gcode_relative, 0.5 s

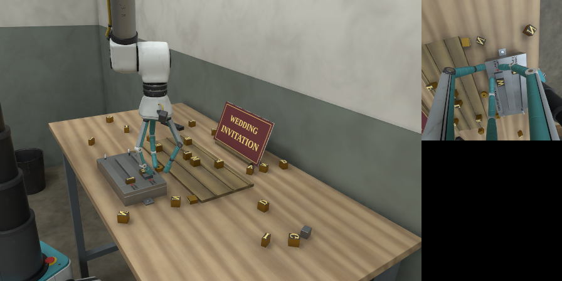R 150 -557 79, -3 -2 -100, -39 92 -1, 33, tips 0 -23 200, 20 12 200, -19 11 199. Base. Camera -489 -1112 529, 78 48 -40, 53 -85 3

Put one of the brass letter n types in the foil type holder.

G91 G1 X-6.7 Y-47.7 Z-31.7 A0.8 B-0.9 C-15.0 S33.4
M100 (middle) -1.1 0.1 0.5
